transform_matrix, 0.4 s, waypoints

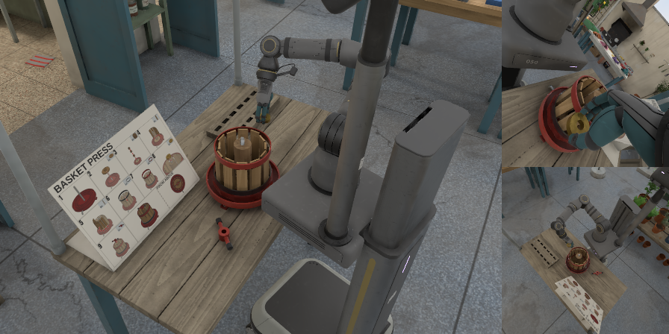R 367 -41 206, 1 0 -100, -42 91 0, 35, tips 13 15 105, 18 63 106, 3 61 105. Base. Camera -390 820 1108, 49 -52 -70, -73 -69 0
matrix: -0.908 -0.418 0.010 0.367 -0.418 0.908 0.001 -0.041 -0.009 -0.003 -1.000 0.206; gripper: 0.035; thumb: 0.013 0.015 0.105; index: 0.018 0.063 0.106; middle: 0.003 0.061 0.105
base: 0.000 0.000 0.000

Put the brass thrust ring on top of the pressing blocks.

matrix: -0.546 -0.838 -0.003 0.345 -0.837 0.546 0.005 0.066 -0.003 0.005 -1.000 0.241; gripper: 0.020; thumb: 0.013 0.027 0.103; index: 0.017 0.055 0.104; middle: 0.004 0.058 0.105
